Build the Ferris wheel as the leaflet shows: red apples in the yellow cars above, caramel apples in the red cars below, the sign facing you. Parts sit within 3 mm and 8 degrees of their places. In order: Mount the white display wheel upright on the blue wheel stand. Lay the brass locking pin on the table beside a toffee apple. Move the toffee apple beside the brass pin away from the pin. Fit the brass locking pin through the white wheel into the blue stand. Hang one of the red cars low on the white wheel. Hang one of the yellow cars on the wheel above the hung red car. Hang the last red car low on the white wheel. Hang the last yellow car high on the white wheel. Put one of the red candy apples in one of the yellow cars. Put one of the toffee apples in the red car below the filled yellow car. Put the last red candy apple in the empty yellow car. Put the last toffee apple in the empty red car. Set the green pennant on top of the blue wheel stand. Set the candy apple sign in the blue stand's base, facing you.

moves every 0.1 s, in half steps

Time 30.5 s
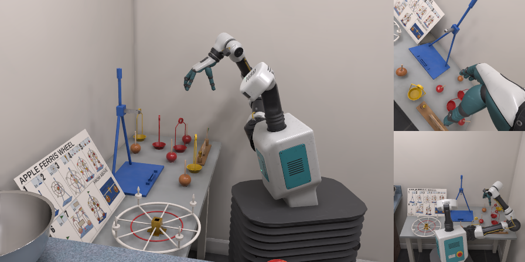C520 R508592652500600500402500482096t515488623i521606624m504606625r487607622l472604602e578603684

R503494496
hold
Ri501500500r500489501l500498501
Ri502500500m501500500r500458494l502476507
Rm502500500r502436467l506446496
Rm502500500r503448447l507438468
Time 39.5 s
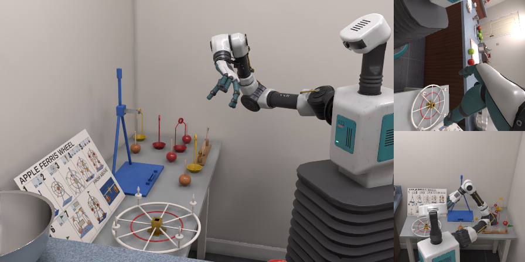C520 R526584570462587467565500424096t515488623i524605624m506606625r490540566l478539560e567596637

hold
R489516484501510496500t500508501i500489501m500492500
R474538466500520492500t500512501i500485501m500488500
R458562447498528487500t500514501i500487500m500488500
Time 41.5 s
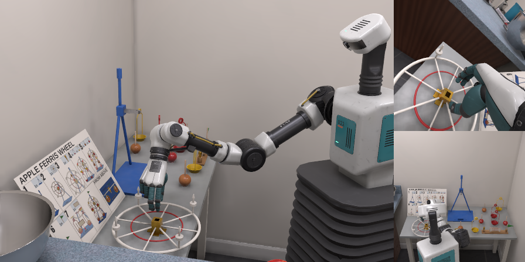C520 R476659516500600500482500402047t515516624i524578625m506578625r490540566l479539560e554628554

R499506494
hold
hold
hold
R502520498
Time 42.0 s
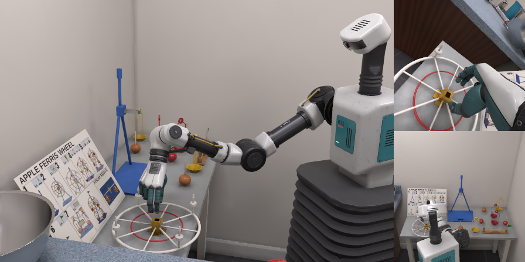C520 R476659515500600500481500402047t515516624i524578625m506578625r490540566l479539560e554628553

R502542498
R504552499
R502544498498500500500
R502540498
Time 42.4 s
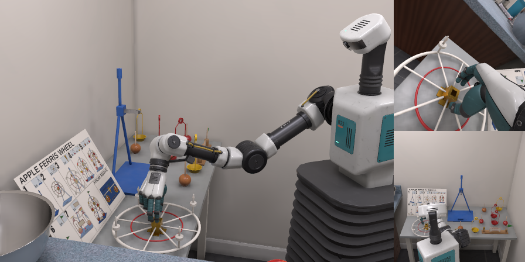C520 R476669515500600500481500402047t515516624i524578625m506578625r490540566l479539560e555630554

R502530498500502500500
R502516498
R504504499
hold
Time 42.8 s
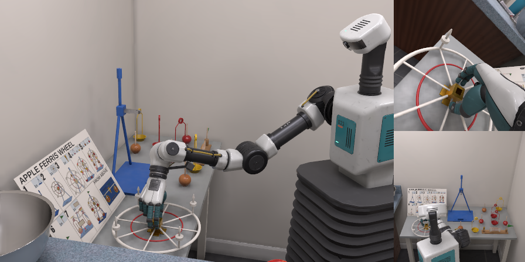C520 R476673515500600500481500402047t515516624i524578625m506578625r490540566l479539560e555630554

hold
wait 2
Rt500505500i500495500m500495500
R502496500
Rt500505500m500495500
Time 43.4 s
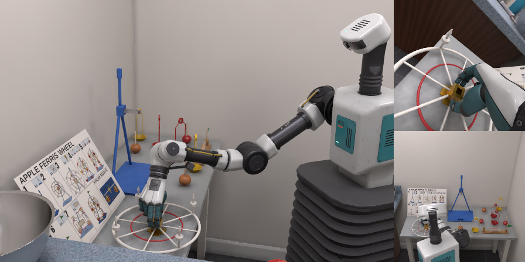C520 R476673515500600500481500402039t515520624i524574625m506574625r490540566l479539560e555630554

Rt500504500i500496500m500495500
Rt500504500i500496500m500495500
Ri500496500m500495500
Rt500504500i500496500m500499500
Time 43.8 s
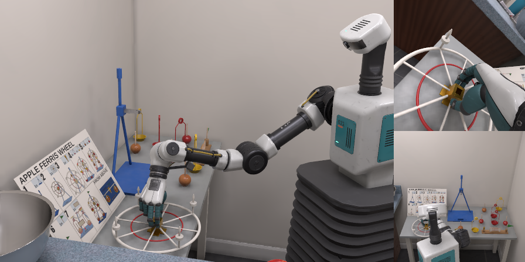C520 R476673515500600500481500402031t515524624i524569625m506569625r490540566l479539560e555630554

Rt500504500i500501500m500501500
Rt500504500
Rt500501500i500499500m500499500
Rt501513497i499492499m500492498r500501499l500501498
R502496498t502525491i498485496m499486495r500500497l501500497
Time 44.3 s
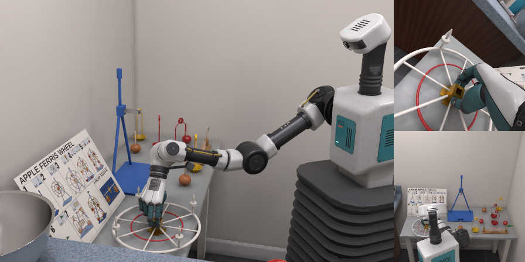C520 R476673515500600500481500402026t515527624i523568625m506568625r490540565l478539559e555630554

Rt504534485i498482494m499483492l501500497
Rm499484493r500500497l501501497
Rt504534485i498482494m500483493r500500497l501500497
Rl501500498
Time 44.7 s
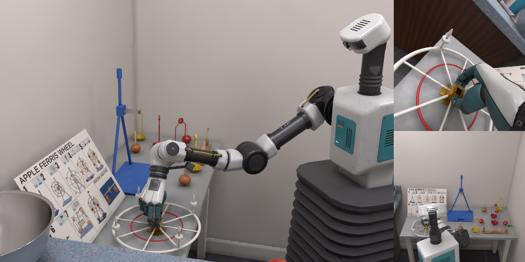C520 R476674515500600500481500402024t515529624i523567625m507567625r490540561l479540555e555630554

Rr500500497l500500498
Rl500500498
hold
Rr500501498l500501498
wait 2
Rr500501499l500501499
R502494500
hold
Rr499501499
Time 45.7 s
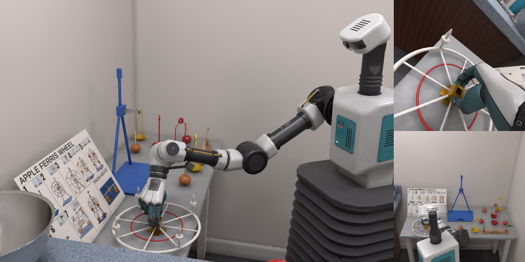C520 R476674515500600500481500402024t515529624i523567625m507568625r490542556l478541551e555630554

hold
hold
R504470499
R504444501501498506500
R501414504504494523500
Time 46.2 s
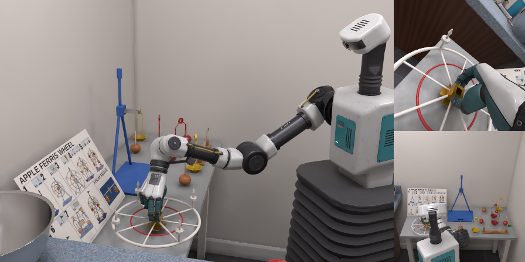C520 R476667516497600500482500402024t515529624i523567625m507568625r490542556l478541551e555630554

R500396508506492540500
R498382510506488554500
R498378510506486562500
R496384511506486564500
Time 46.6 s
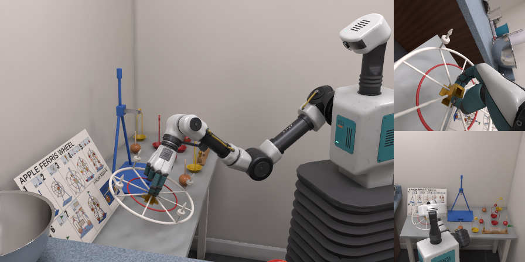C520 R474643518458591502491498400024t516529624i523567625m507568625r490542556l478541551e560636553

R491390513506486564500
R487396514504484564500
R483404515502484564500
R478414520500484563500
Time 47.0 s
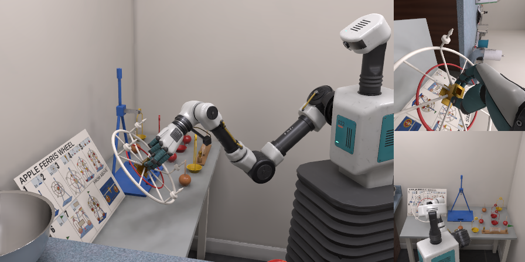C520 R469622521422562497502499400024t516529624i523567625m507568625r490542556l478541551e563639554

R473424523498484561500
R473442523498486551500
R478464518497492536500
R488480508498496520500
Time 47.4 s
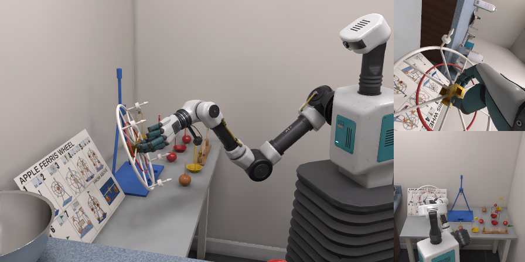C520 R462611526407534490511499401024t516529624i523567625m507567625r490542556l478541551e563642564

R498490502
hold
hold
hold
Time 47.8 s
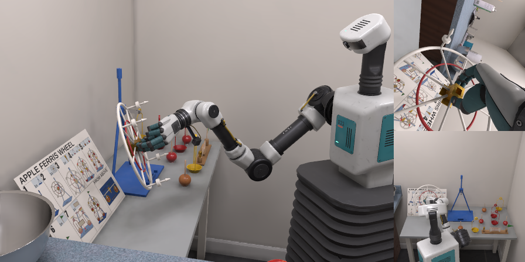C520 R462610526406533489511500401024t516529624i523568625m507567625r490542556l478541551e563642565

hold
hold
R503496496t502533486r500501499
hold
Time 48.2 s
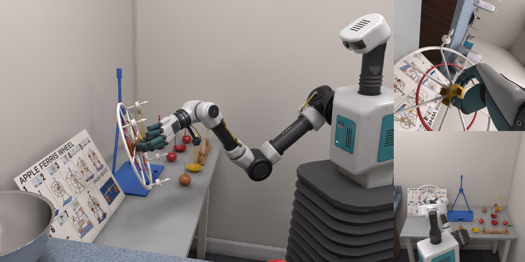C520 R462611525406533489511500401024t516529624i523567625m507567625r490542556l478541551e563642565

R505496497500500502500
R504494499
hold
B499500496
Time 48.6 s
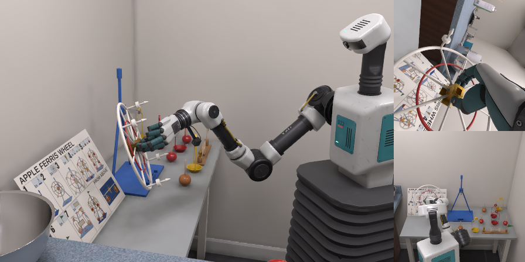C520 R462611525406533489511499401024t516529624i523567625m507567625r490543556l478541551e563642564

B498500484
B496500467
B494499451
B492499439
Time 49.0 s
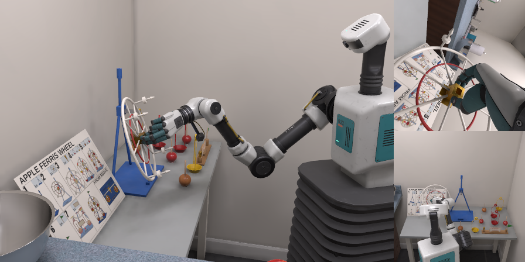C520 R464611546405533500500500400024t516529624i523567625m507567625r490543556l478541551e567642572

B491500433
B491500432
B492500438
B493499448
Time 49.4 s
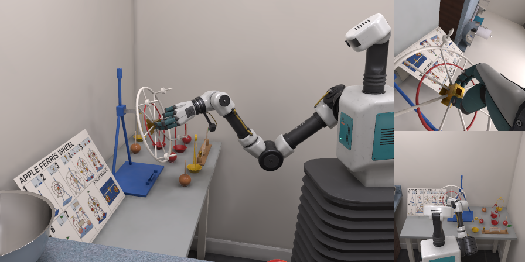C520 R473610582407533517482499402024t516529624i523567625m507567625r490543556l478541551e579642588

B495500462
B497500480
hold
hold
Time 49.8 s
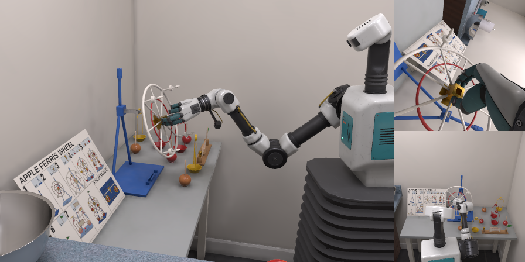C520 R476611591408533522476499403024t516529624i523567625m507567625r490543556l478541551e584642593

R502496498
hold
hold
hold
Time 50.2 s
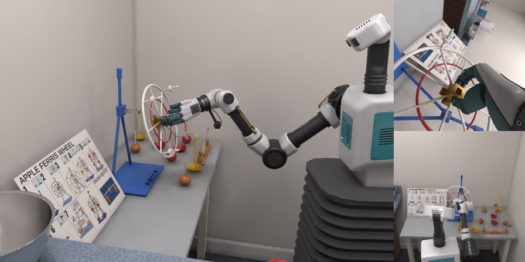C520 R476611591408533522476499403024t516529624i523567625m507567625r490543556l478541551e584642593

hold
R500496500502500502500
R488496518504496511500
R476496538508490522500
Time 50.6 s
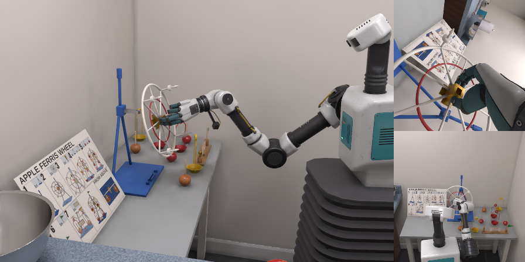C520 R474611593406528521478500402024t516529624i523567625m507567625r490543556l478541551e585642595

R464494556509488535500
R458492557508490540500
R461492543504494533500
R467492522502498523500
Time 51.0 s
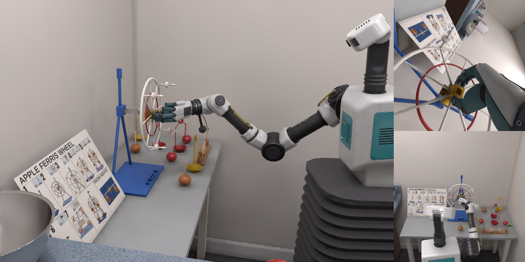C520 R465609604401504516484500401024t516529624i523567625m507567625r490543556l478541551e587640607

R482494507502500513500
R496494499
R502494498500500502500
hold
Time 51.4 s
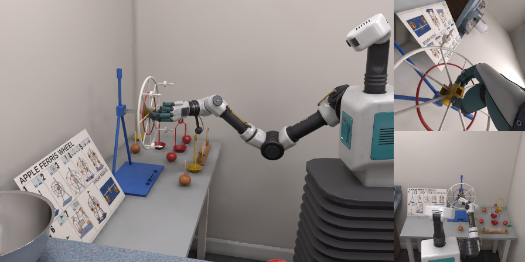C520 R463609604401500516484500401024t516529624i523567625m507567625r490543556l478541551e586639608

hold
hold
hold
hold
R503494495
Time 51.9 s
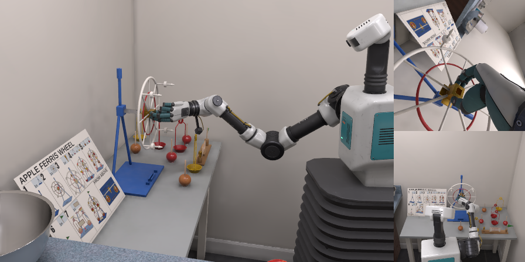C520 R463609604401500516484500401024t516529624i523567625m507567625r490543556l478541551e586639608

R503492495
hold
hold
R490494498501500504500t501533486i499482495m498483494
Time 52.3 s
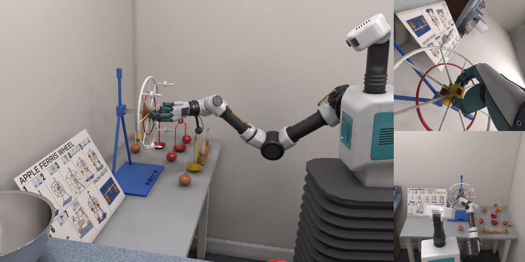C520 R463609604401500516484500401024t516529624i523567625m507567625r490543556l478541551e586639608

R480494500503500507500
R476494499
R482494500
R492494500
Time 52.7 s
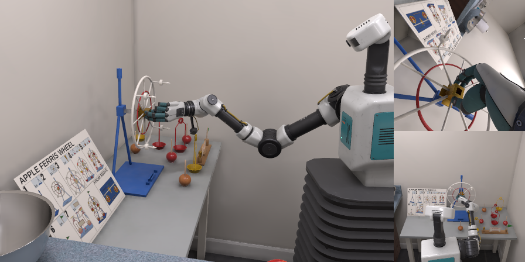C520 R458609604401497516484500401024t515529624i525567625m506568626r490543556l478541551e583636607

hold
hold
R502494498
hold
R502494500
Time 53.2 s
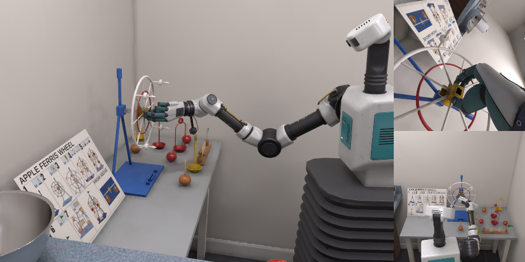C520 R458609604401498516484500401024t515529624i525567625m506568626r490543556l478541551e582636607

hold
hold
hold
R489494502t504532486m499482492
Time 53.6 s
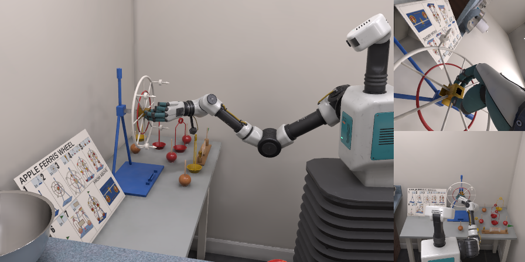C520 R458609605401498515485500401024t515529624i525567625m506568626r490543556l478541551e582636607

R477496504
R470496506
R472496507
R475494505
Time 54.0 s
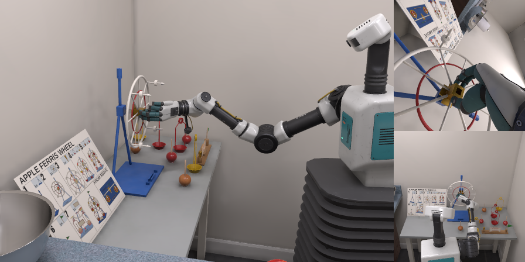C520 R452609606401497515485500401024t516529624i525567626m506568625r490543556l478541551e578631606

R476496505502500500500
R476496505
R476496505
R479496504
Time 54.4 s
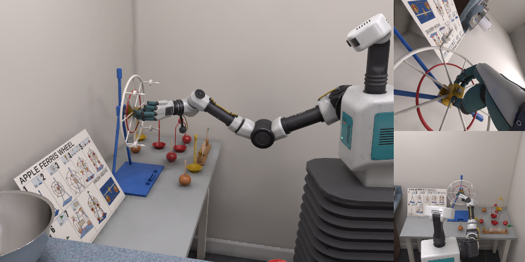C520 R447609607401497515485501401024t516529624i525568626m506568625r490543556l478541551e574626605

R483496503
R489496502
hold
hold
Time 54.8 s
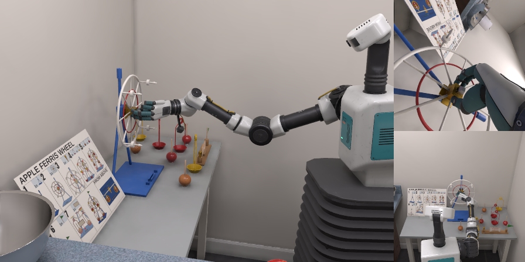C520 R445609607401497515485501401024t516529624i525568626m506568625r490543556l478541551e572622605

Rt502532487i496481494
hold
R500496502
R496496501
R496496501
R496496501
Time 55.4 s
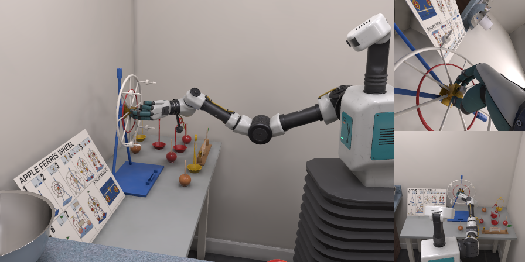C520 R444609607401497515485501401024t515529624i524568626m506568625r490543556l478541551e571621605

R498494502
R502494498
hold
hold
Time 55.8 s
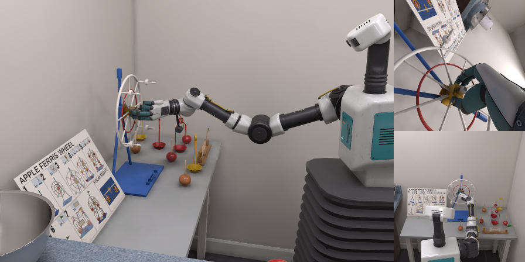C520 R443609607401497515485501401024t515529624i524568626m506568625r490543556l478541551e571621605

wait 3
R504496501t502529489i498482494m500485494
Rt501514496i499492498m500493498
Rt500499500i500501500m500501500
Rt500498500i500503500m499502500
Rt500496500i500504500m499504500
Rt500487500i500510500m500510500r500499502l500499502
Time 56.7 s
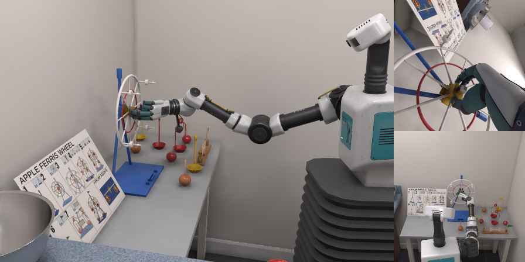C520 R443609608401497515485501401030t515527624i524572626m505571626r490543556l478541551e571621605

Ri500510499m501511499r500498506l500499503
Rt500492500i500505499m501506499r500499504l501497504
Rm501500500r500498504l501499505
Ri500498500r500499505
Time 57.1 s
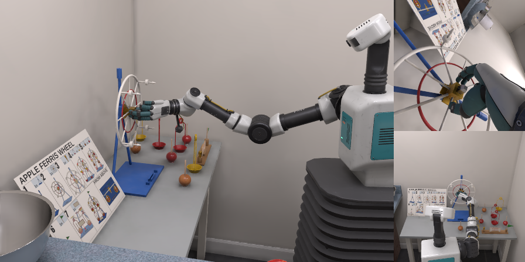C520 R443609608401497515485501401049t515516624i524579625m506580625r490541561l478539555e571621605

Rl500500503
Rm500499500r500501503
Rr500500502l500500502
Rr500500501
Rr500500501l501500501
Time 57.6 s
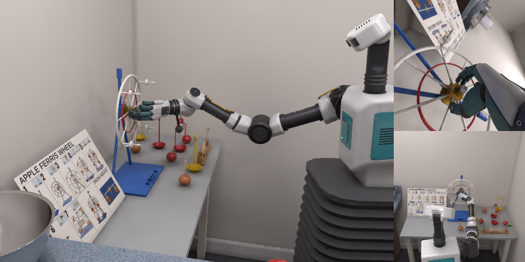C520 R443609608401497515485501401048t515516624i524578625m507578625r490540566l479539560e571621605

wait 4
R505496497
hold
hold
hold
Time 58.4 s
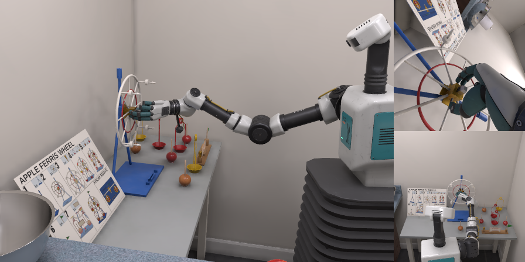C520 R444609607401497515485501401048t515516624i524578625m507578625r490540566l479539560e571621605

R528496493
R555496489
R582500486
R597498485
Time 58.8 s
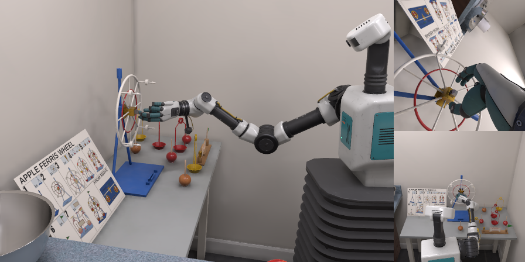C520 R456609605401497515485501401048t515516624i524578625m507578625r490540566l479539560e579632606

R595500484
R582498486
R555498489
R525498495
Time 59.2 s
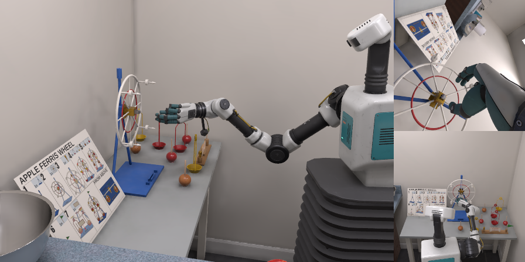C520 R471610603401497515485501401048t515516624i524578625m507578625r490540566l479539560e591643610

hold
R500496498
hold
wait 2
Rt500497501i499505501m499494497
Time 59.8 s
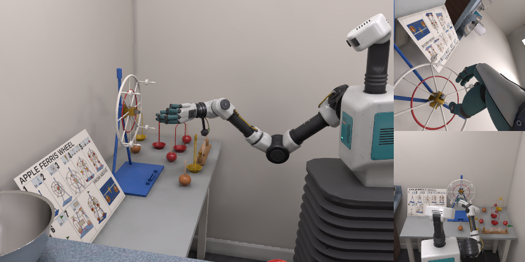C520 R470610603401497515485501401048t515516624i524578625m507578625r490540566l479539560e592643610

Rt499488502i496514502m498481487
Rt500479500i495522500m499469469
Rt500477498i494520498m500474460
Rt500483497i494514497m501485468
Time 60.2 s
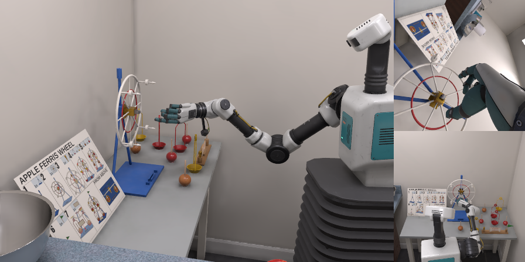C520 R470610603401497515485501401062t515497625i519599626m505548596r490540566l479539560e592643610

Ri496506498m501495483
Rm501498493
Rm500500494
hold
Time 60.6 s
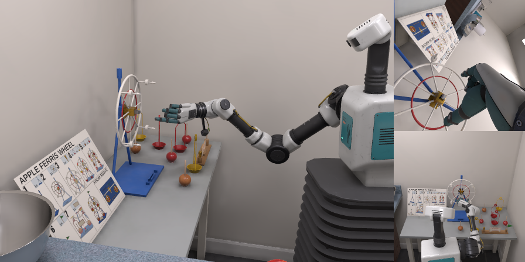C520 R470610603401497515485501401071t515488623i515604624m506543577r490540566l479539560e592643610

hold
Rm500500499
hold
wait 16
R520506524500498498500t500513502i500493501
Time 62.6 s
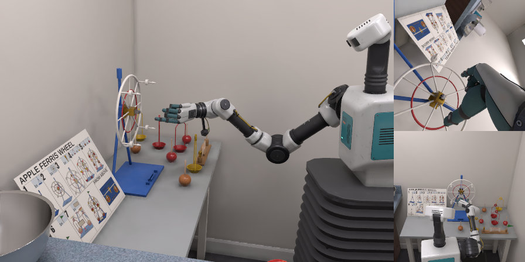C520 R471610603401497515485501401071t515488623i515603624m506544574r490540566l479539560e592643610

R538516553498494498500t500518502i500488501
R558528585499492496500t500516501i500488500
R567534601499492494500t500511500i500494499
R571536606498492489500t500511500i500492499
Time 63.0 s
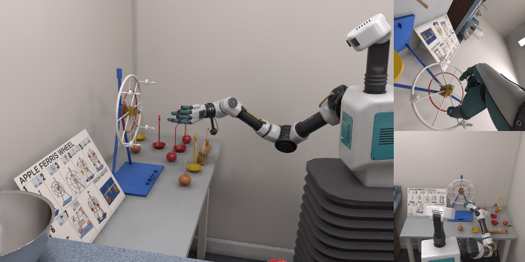C520 R483617622401502510490501401045t515507624i515590625m506544574r490540566l479539560e606640631

R571538606498492487500t500514500i500488500
R571542602499494484500t500512500i500488500
R572546600498496479500t500510500i500488500
R575552593496498477500t500502500i500496500
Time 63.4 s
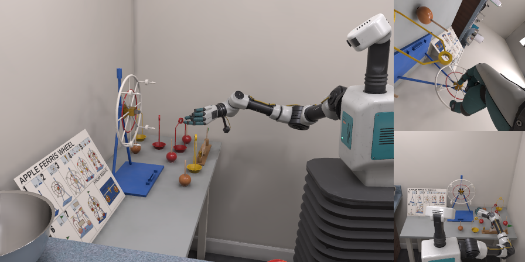C520 R497628644401515506493500400024t515521625i515575625m506543574r490540566l479539560e623622654

R579560585497500473500t501513497i501485497m500500498r500500498l500500498
R579572565496504469500t500502499i500496499m501500500r500500499l500500499
R577584542497506465500t501514497i501484497m500500498r500500498l500500499
R574596509496510467500t500495501i500504501m500500501r500500501l500500501
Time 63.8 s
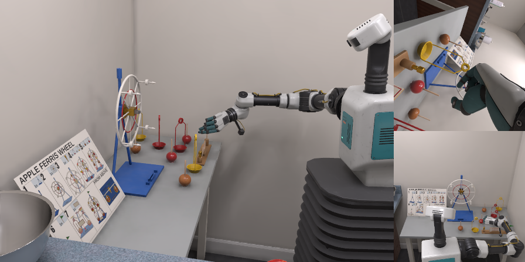C520 R514646656407536509490500400009t515530623i516564624m506543572r490540565l479539558e634605662

R562596484496512469500t501505499i501495499m500500499r500501500l501500500
R542576474496510477500t499492502i499508502m500500502r500500501l500500501
R521550476499506485500r500500501
R507522485l500500501
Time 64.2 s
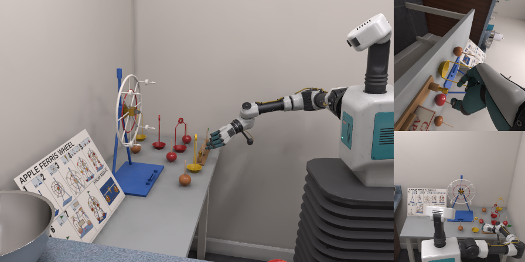C520 R521661652414549514484500401018t515524624i515570625m506543574r490540566l478539559e638602663

Rt500498500
hold
hold
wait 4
R500496498
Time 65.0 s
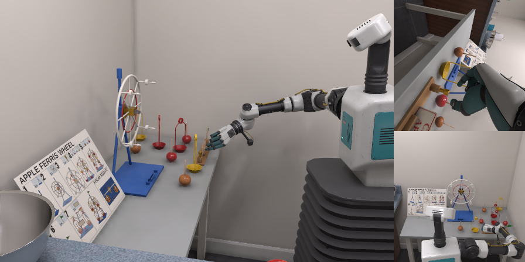C520 R521661652414550514484500401019t515523624i515571626m506543574r490540566l479539560e638604663

hold
hold
R492504498
R482512498
